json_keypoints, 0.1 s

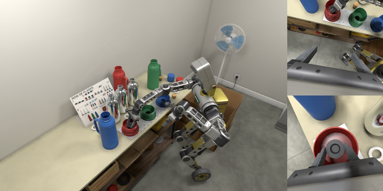R 676 21 856, 41 20 -89, 44 -90 0, 57. L 405 245 1111, 27 -32 -91, -77 -64 0, 110. Base. Camera 696 1131 2106, -9 -76 -64, -99 12 0
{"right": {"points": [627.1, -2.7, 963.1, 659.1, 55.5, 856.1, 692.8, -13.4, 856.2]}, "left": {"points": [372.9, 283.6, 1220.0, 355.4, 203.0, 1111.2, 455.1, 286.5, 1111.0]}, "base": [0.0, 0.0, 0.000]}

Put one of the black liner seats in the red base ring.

{"right": {"points": [627.2, -2.8, 957.1, 661.3, 51.0, 850.1, 690.7, -8.9, 850.1]}, "left": {"points": [372.8, 283.6, 1220.1, 355.4, 203.0, 1111.3, 455.0, 286.5, 1111.2]}}
